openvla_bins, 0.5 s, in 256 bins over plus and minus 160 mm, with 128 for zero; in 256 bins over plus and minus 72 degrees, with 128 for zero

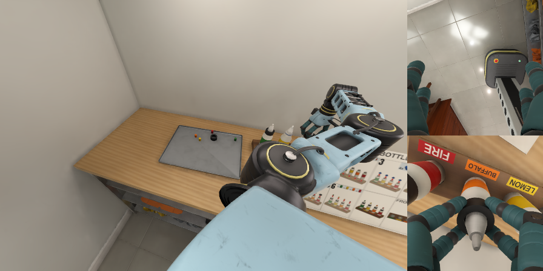R 531 -5 680, 0 71 70, -98 15 -15, 19, tips 20 -17 130, 19 19 130, -19 18 130, -19 -17 130. L -527 347 162, 0 72 70, 58 -57 58, 112, tips 19 66 131, 19 -66 131, -19 -66 131, -19 66 131. Base. Head -54 44. Camera 626, 0 -72 -70

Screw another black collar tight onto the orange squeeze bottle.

128 128 128 128 202 201 10 128 128 128 128 128 128 128 128 128 128 128 128 128 128 128 128 128 128 255 128 128 128 128 128 128 128 128 128 128 128 128 128 128 128 128 128
